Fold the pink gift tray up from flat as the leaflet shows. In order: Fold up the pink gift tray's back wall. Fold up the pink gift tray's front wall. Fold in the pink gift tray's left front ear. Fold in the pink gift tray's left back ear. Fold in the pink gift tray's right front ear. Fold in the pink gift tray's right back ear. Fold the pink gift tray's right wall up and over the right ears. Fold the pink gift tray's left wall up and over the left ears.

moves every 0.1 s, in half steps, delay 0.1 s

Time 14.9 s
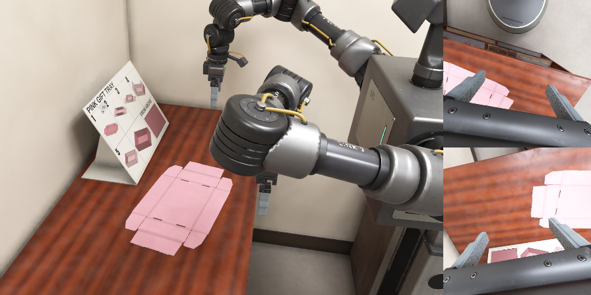C533 R504650557500600500491500400110e558573584 L534658439500600500491500400110e515580383

hold
B503500494
B512500479
R501500502 B523499460
R496504506 B532498446
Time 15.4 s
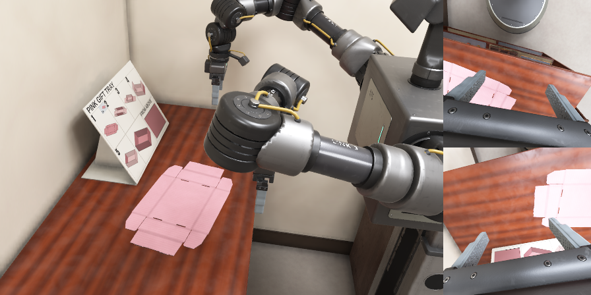C533 R507649564500600500485500401110e561573588 L530658444500600500485500401110e507580390

L493502508 B535498441
R499504505 B532498446
B525499456
R507494495 B514500475
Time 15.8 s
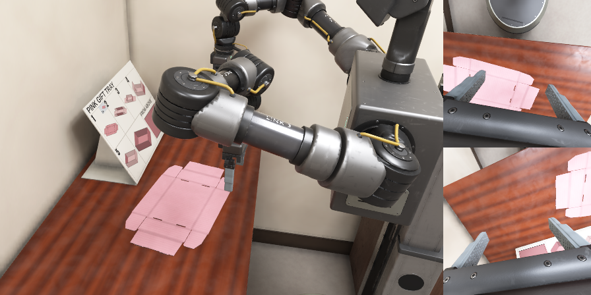C533 R512651586500600499470500405110e570573600 L516659464500600499470500405110e486580412

R504494492
R501496492 L504498492
L501500494
hold
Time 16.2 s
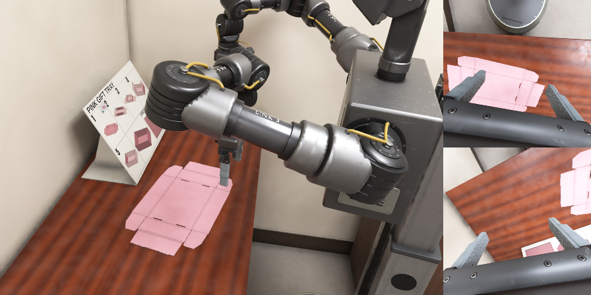C533 R513650586500600500469500405110e571573601 L516658464500600500469500405110e485580414

hold
hold
hold
R500498497
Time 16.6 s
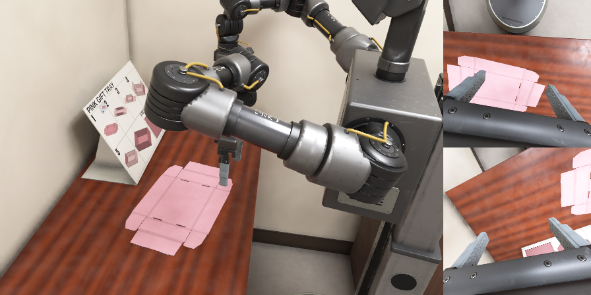C533 R513650587500600500469500405110e571573601 L516658465500600500469500405110e485580414

hold
hold
hold
E510502
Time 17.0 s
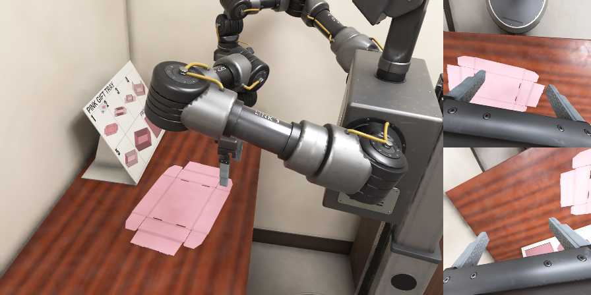C533 R513650587500600500469500405110e571573601 L515658465500600500469500405110e485580414

E534506
E563510
E581513
E576512
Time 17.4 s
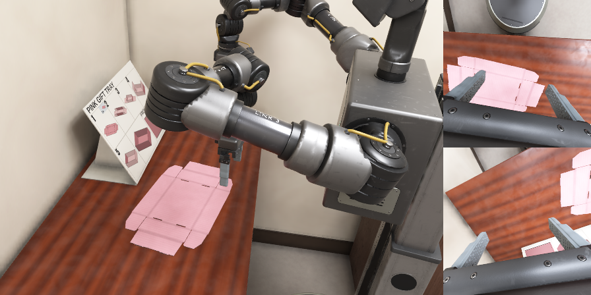C533 R513650586500600500469500405110e571573601 L516658465500600500469500405110e485580414

E552508
hold
hold
hold
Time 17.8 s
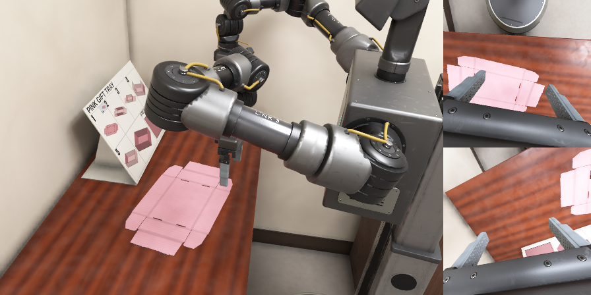C533 R513650587500600500469500405110e571573601 L516658465500600500469500405110e485580414

hold
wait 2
R488516466501468504500e490480486 L479508500500454500491e509468489
R479532433504436507500e478470473 L457514502500410500482e518436482
R475540411506418507500e464480469 L442518500501384502500e520434482
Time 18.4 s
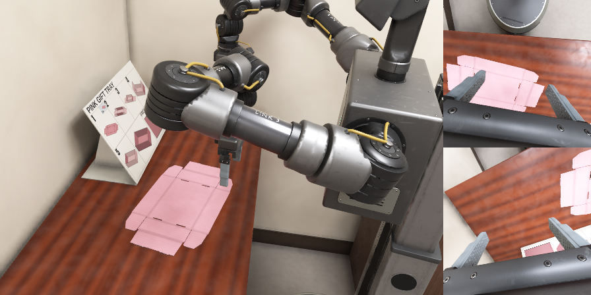C533 R511652583499600500482500402110e569570598 L513659465500600499487499401108e486575413

R474538410506418507497e459498472 L442518500502382501483e508472483
R472542410506418507500e454506469 L442520502502382501500e498502484
R471542413508418508500e451508466 L443520504502382499491e497502488
R472542414508418506500e447508461 L444518501500382500500e498506492
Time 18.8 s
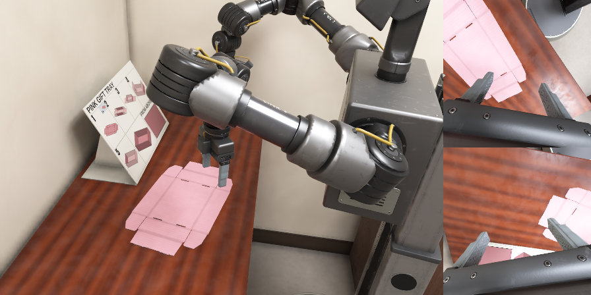C533 R506660565493600503537505407107e560570591 L502663465500600500563500422077e487572410

R474540414510418506500 L444516501501382502491e493514491
R475540413512420505500 L444520501502382501500
R473540412512420507496 L442520502502382501491
R471540413514420504500 L444520501502382501500e491526496
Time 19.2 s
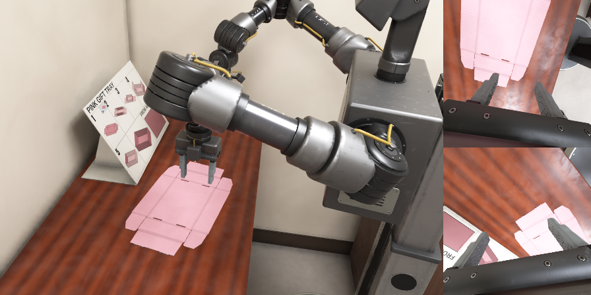C533 R501668548487599505581513442107e548573581 L490667465500600500600500493059e485576408

R472540415516420504500 L445518503501384502491e497508503
R474540414518420503500 L445518503501384502500e497510505
R475540413518420505500 L444518501502384501491e494522502
R475540413518420503500 L446520501502382501500
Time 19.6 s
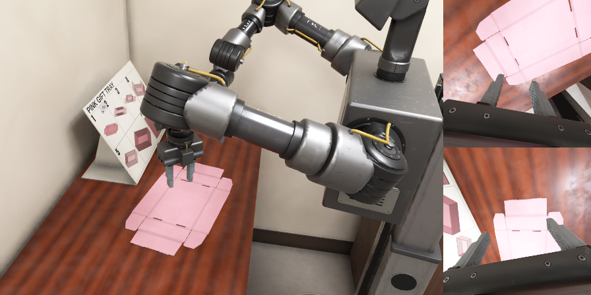C533 R496677531481598507598519496103e536576566 L479671466499600500574501567041e484579409

R474540414519420503497 L444520499502382501491e493528504
R474542414521420502500 L444520501502382499500e494526508
R474542416523422502500 L445520503502384499491e495526512
R474542416523424502500 L445522503502382501500e497520513
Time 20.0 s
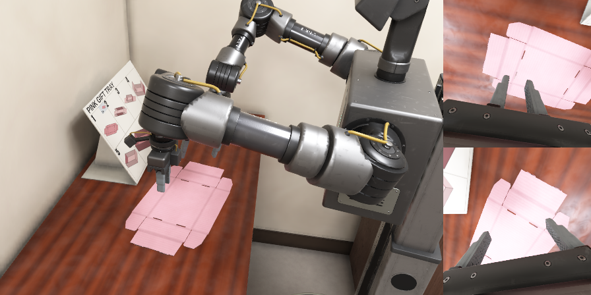C533 R491685513475597508585517550100e528580548 L468675466499600500502500600023e483585410

R474546416523424502500e469546413 L444526501502382501491e497526518
R476554422523430502500e473574435 L444532501502382501500e494538516
R478560431521438502503e477590448 L447540503502386501497
R486562450517454501500e485582461 L453552503502402501500
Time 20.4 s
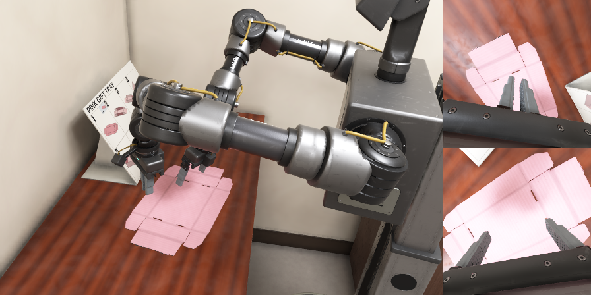C533 R485696496469595511545504589100e522593534 L456682466498600501422498563007e482592414

R491554469511472501500e490568472 L465558502502426499500
R496532487504488501495 L482540501502458499500
R499512496
hold
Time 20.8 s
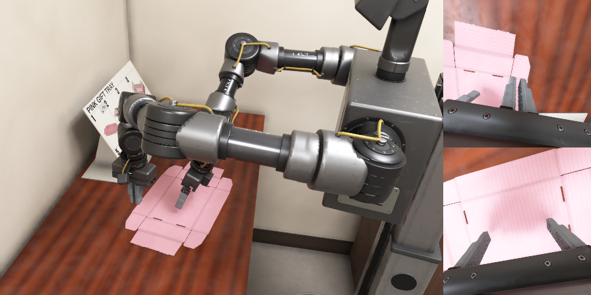C533 R484704491468594511533500595098e521602530 L451690466498600501405498532007e482600416

hold
L500500500
R500500500
hold
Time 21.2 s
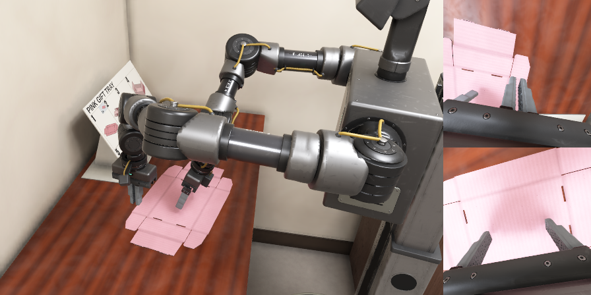C533 R484704491468594511533500594098e521602530 L451690466498600501405498532007e482600416

hold
hold
hold
R502512499
R504524501e499528504
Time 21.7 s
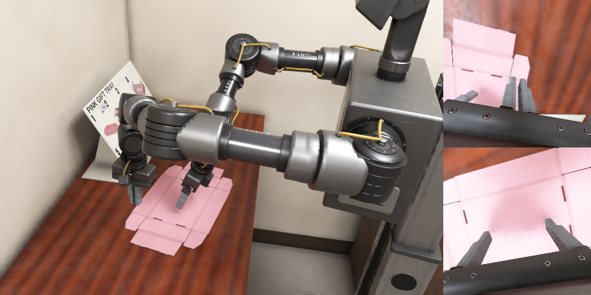C533 R484704491468594511533500594098e521602530 L451690466498600501405498532007e482600416

R506528500500498500500e500538506 Le501502502
R510522499e500534508 L501500504e498500501
R537510492e502520506 L507504517
R574508483500500500500e499510498 L514510534
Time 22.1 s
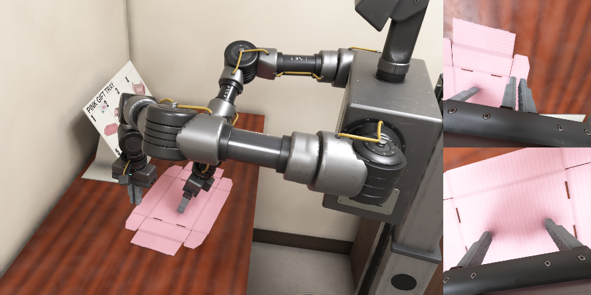C533 R487708491467594511532500595098e521608532 L451690467498600501405498532007e482600417

R598508478 L516514543
R600504480498502499503 L515512546
R565480486489512499503 L517514545
R527458492478526496489 L517516545
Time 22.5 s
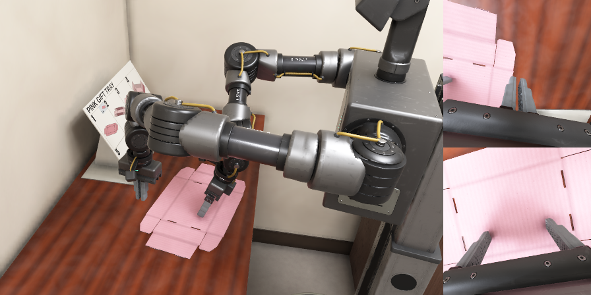C533 R504707487467594510534502594101e521608530 L454693476498600501405498533007e484603425

R499458496461546494500 L517514545
R496476495448562492495 L515514546
R495492495440572488500 L517514547499500502500
R495496495439574484494e532538607 L517514545
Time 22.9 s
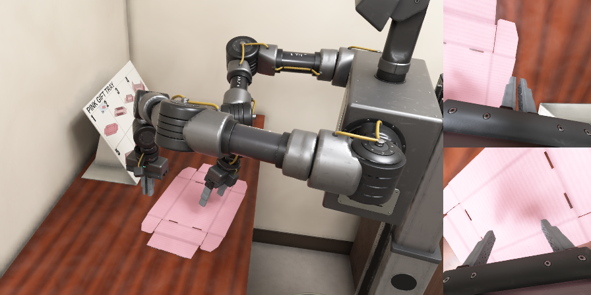C533 R504701487472596492567526569084e524609548 L457696485498600501405498532007e486606434

R495500495442574479500 L516514543
R494500493445574474494 L514516542
R494506493446574470500 L515524539
R495508495447572465494 L514528535
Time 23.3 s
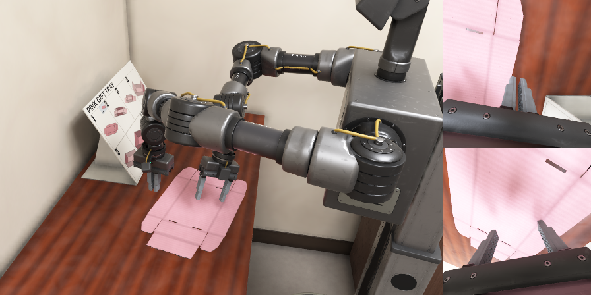C533 R502701485478592468595528515072e531619565 L460699493497600500405497532007e491609443

R495512495449570460500 L509530524
R495510495454566461500 L504528513
R496508495470542473500 L501518504
hold
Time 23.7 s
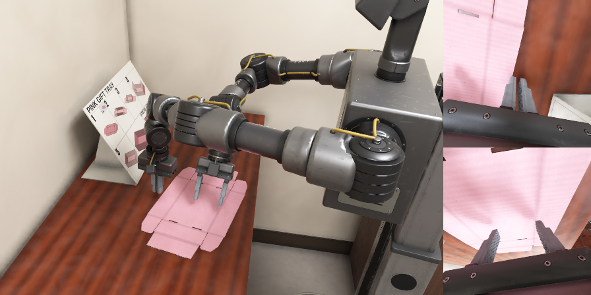C533 R501704485482585450595501468066e540631574 L462705497497600500405497532007e494613448

hold
hold
hold
R492504502498502501500 L494506502
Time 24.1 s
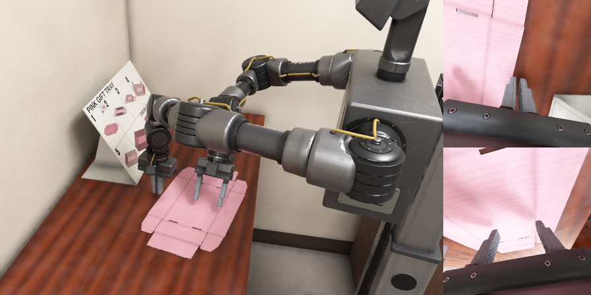C533 R501704485483584449595500468066e540631574 L462705497497600500405497532007e493613448

R482510503 L487510504501502498500
R482516503 L489516505
R490518503 L495518504500502500500
R496520501 L500520500
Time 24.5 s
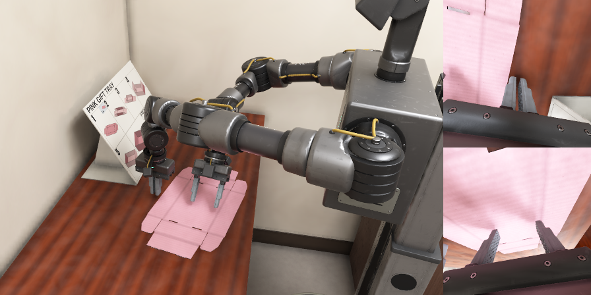C533 R498706485482584448594500467066e540633573 L460708498498600501406498533007e496616451

R500518500 L502516499
R500512500 L502510499
hold
hold
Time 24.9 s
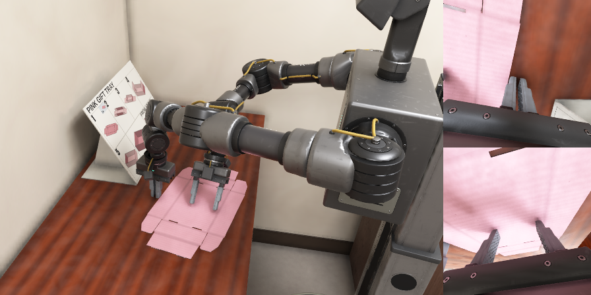C533 R498708485482583448594500467066e540634573 L460709498497600501406497534006e496618451

L505504496
R500510500 L511502495
L513502494
L507500496
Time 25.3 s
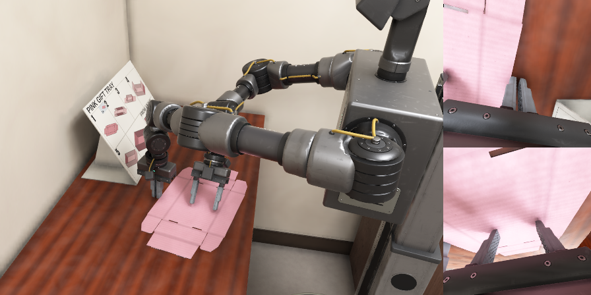C533 R498708485482583448594500467066e540635573 L461709497497600501406497533005e495617449

L508492498
L508482498
L510474497
L510476497
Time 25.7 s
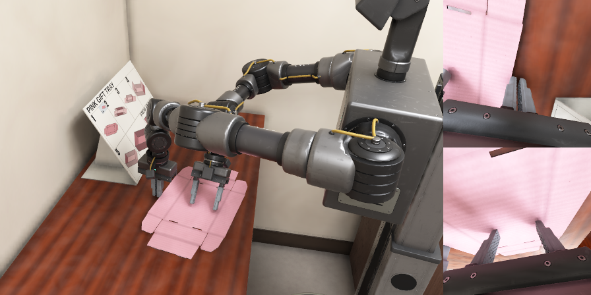C533 R498708485482583448594500467066e540635573 L461707497497600501406496533005e493615448

L498490501
L487510506
L487524506
L494526502
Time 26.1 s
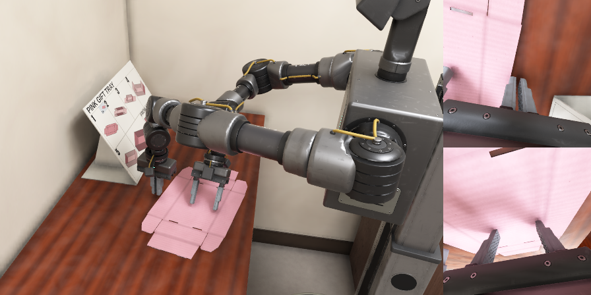C533 R498708485482583448594500467066e540635573 L460707498497600501406497534007e495616451

L505518496
R500510500 L511508495
L511494495
L509486495
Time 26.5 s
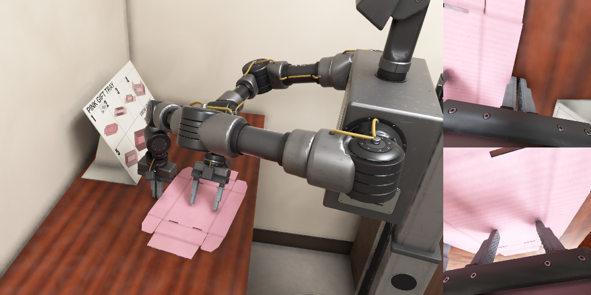C533 R498708485482583448594500467066e540634573 L461709497497600501406497533005e494617449

L510478497
L512476497
L515474496503500497500
L519474493509500495500
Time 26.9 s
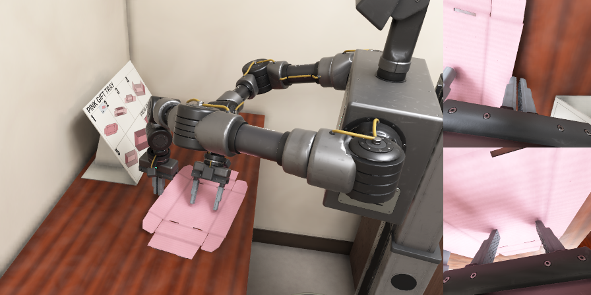C533 R498708485482583448594500467066e540635573 L463704496497600501406496533005e492613445

L526474490516500491500e463480429
Re497498497 L534476488523502487500e460486411
L547482483527502486500
L559488479527502486500
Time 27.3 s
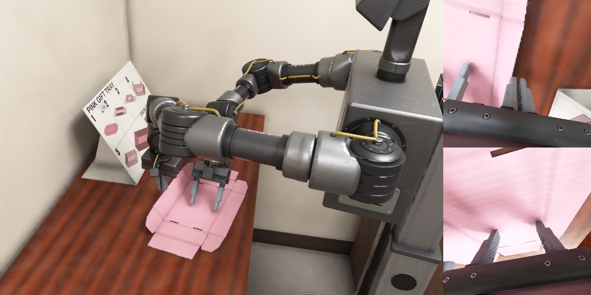C533 R498708485482583448594500467066e540634573 L468699495502599517406496533005e484610428

L560502477516502491500
L549510482
L541518484
L532522489
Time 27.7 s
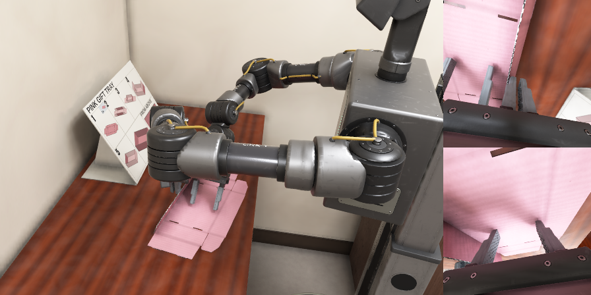C533 R498708485482583448594500467066e540634573 L478700491505597524406497533006e482614417

L519516493
L505504496
L490480503
L482458501
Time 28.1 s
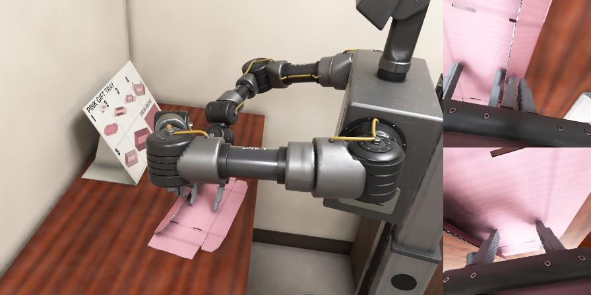C533 R498708485482583448594500467066e540634573 L480700490505597524406497533006e482615416

L499452473493500498500
R498508501 L527462440487500497500
R493498504 L562484433487500499500e493478467
R485486506 L584500443488500501500
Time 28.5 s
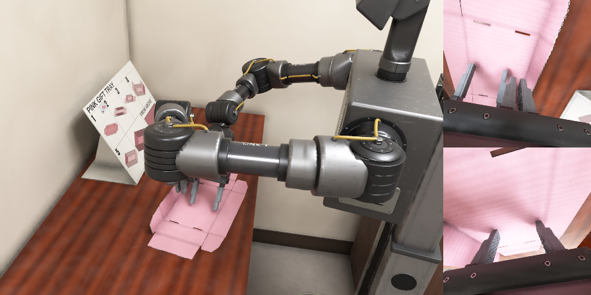C533 R498707485482583448594500467066e540633573 L484693482506598518406499533007e481609411

R463484515 L598512451488500503500
R447490519 L602514457488500503500e501488516
R453504517 L605518466486500502500e505486540
R474512510e493500490 L606522476486500502500e511480568
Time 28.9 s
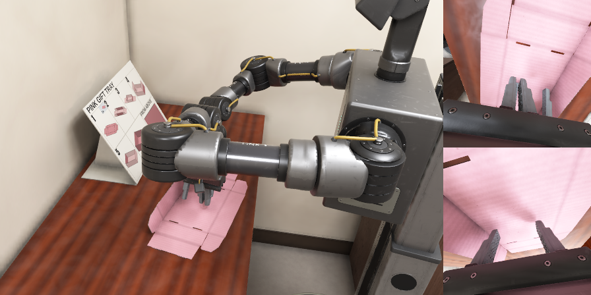C533 R490706488482584448594500467066e538631572 L504695473503599510406500533007e481607414

R491516505 L604528487484500501500e519492588
R496512501 L601528496484500501500e526500601
R502516501 L582540504487500499500
L555540511
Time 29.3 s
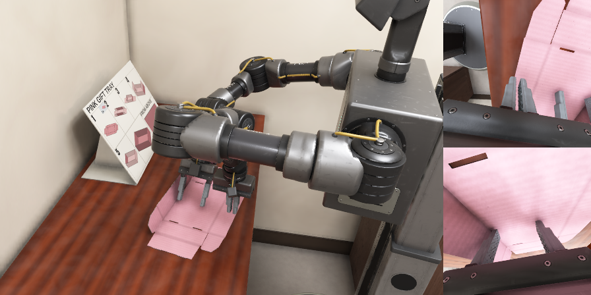C533 R488708489482583448594500467066e538632571 L524702472502600500406502533007e485608431

L524528510
L507514504
L500502500
hold
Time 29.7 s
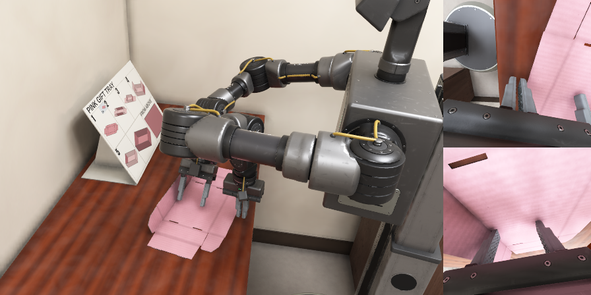C533 R488708489482583448594500467066e538632571 L527705474503600500406503533007e487612435

hold
L496512501498500501500
L492522502
L492524502
L494518502
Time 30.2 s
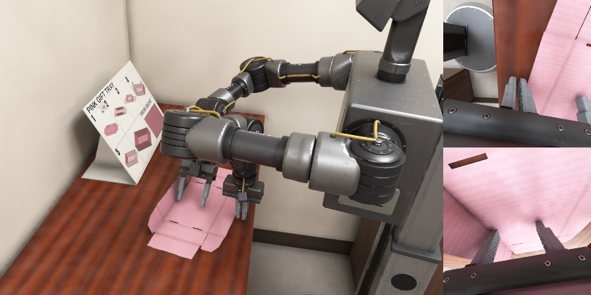C533 R488708489482583448594500467066e538632571 L526708474502600499406503533007e487614435

L490510503
L487504504
L487502504
L490500503
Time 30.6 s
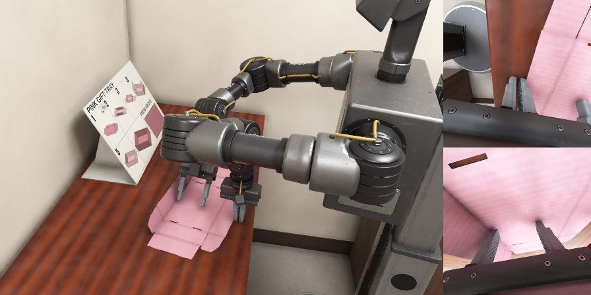C533 R488708489482583448594500467066e538632571 L525709474503600499406503533006e487615434

L492492502
L490482503
L490474503
L491474505
